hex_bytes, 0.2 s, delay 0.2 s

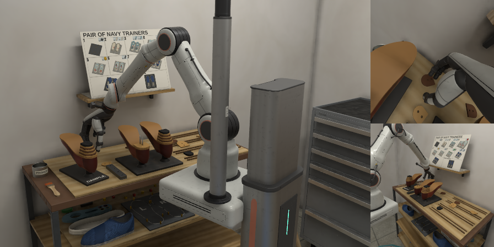R -426 636 1745, -6 98 -17, -74 7 67, 60, tips 21 26 176, 33 107 178, 9 107 178, -14 58 94, -30 56 84. Base. Camera 717, 0 29 96, 100 0 0

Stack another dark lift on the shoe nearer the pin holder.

7E18368147EE79686B8E2800800800800800800800800800800800800800800800800800800
